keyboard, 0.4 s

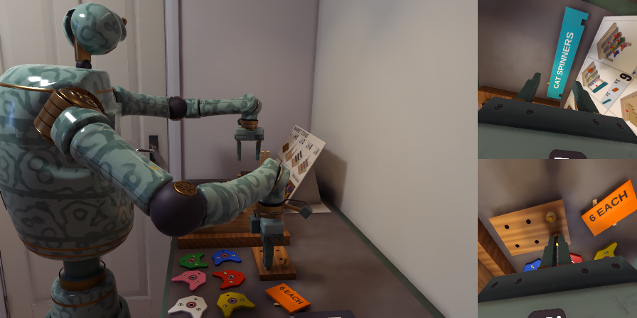R 79 454 807, 0 100 0, 10 0 -100, 6. L 46 352 1439, 0 100 0, 99 0 15, 63. Base. Camera 504, 0 24 97, 100 -2 0

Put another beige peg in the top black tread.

R> r13 w1 x5
